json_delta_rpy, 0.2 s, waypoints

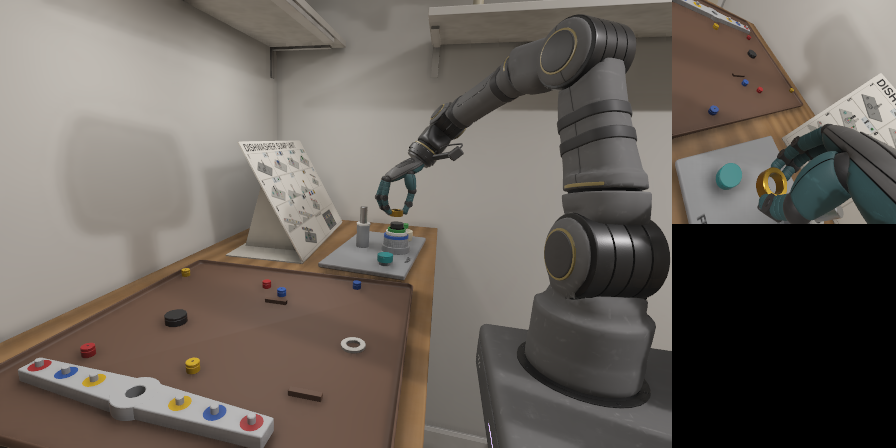R 346 -288 131, 0 2 -100, 93 37 0, 23, tips 13 20 104, 20 56 105, 6 56 105. Base. Camera 260 514 283, 26 -94 -23, -96 -27 3

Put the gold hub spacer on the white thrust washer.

{"arm": {"position": {"x": 69.8, "y": -72.4, "z": 20.8}, "rotation": {"roll": 0.2, "pitch": -0.7, "yaw": -18.1}, "grip": 0.11, "thumb": {"thumb_x": 1.0, "thumb_y": 13.1, "thumb_z": -3.3}, "index": {"index_x": -1.0, "index_y": -6.7, "index_z": -1.8}, "middle": {"middle_x": -0.2, "middle_y": -6.0, "middle_z": -2.4}}, "base": {"forward": 0.1, "left": 0.3, "turn_left": 0.1}}
